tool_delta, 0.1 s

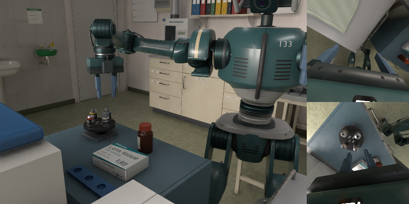R -155 225 818, -1 100 -1, 93 1 38, 37. L 341 97 448, 0 100 0, -92 0 38, 110. Base. Camera 381, 0 30 96, 100 0 0

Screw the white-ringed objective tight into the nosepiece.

R522522478500500500500 L500500500 B500500500
